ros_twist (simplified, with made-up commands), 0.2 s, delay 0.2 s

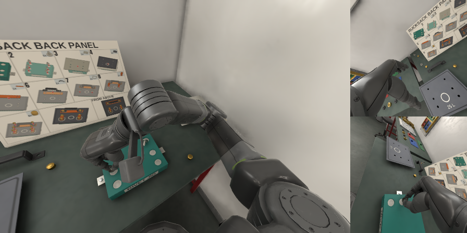R 359 -15 916, 0 5 -100, 50 87 4, 0, tips 15 35 125, 16 53 126, 7 43 70, -10 41 62, -21 39 56. L 415 328 1138, 0 0 -100, -100 0 0, 96, tips 15 12 123, 21 -106 124, 4 -106 125, -13 -107 122, -28 -104 102. Base. Head -35 33. Camera 170 -50 1238, 56 -48 -67, -56 -82 12

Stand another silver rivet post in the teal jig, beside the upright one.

right_twist: {linear: {x: 0.003, y: 0.000, z: -0.028}, angular: {x: 0.00, y: 0.00, z: 0.00}}
right_gripper: {position: 0.000}
right_thumb: {thumb_x: 0.000, thumb_y: 0.000, thumb_z: 0.000}
right_index: {index_x: 0.000, index_y: 0.000, index_z: 0.000}
right_middle: {middle_x: 0.000, middle_y: 0.000, middle_z: 0.000}
right_ring: {ring_x: 0.000, ring_y: 0.000, ring_z: 0.000}
right_little: {little_x: 0.000, little_y: 0.000, little_z: 0.000}
left_twist: {linear: {x: 0.001, y: 0.002, z: -0.001}, angular: {x: 0.00, y: 0.00, z: 0.00}}
left_gripper: {position: 0.096}
left_thumb: {thumb_x: 0.000, thumb_y: 0.000, thumb_z: 0.000}
left_index: {index_x: 0.000, index_y: 0.000, index_z: 0.000}
left_middle: {middle_x: 0.000, middle_y: 0.000, middle_z: 0.000}
left_ring: {ring_x: 0.000, ring_y: 0.000, ring_z: 0.000}
left_little: {little_x: 0.000, little_y: 0.000, little_z: 0.000}
cmd_vel: {linear: {x: 0.000, y: 0.000}, angular: {z: 0.00}}
head: {pan: 0.00, tilt: 0.00}
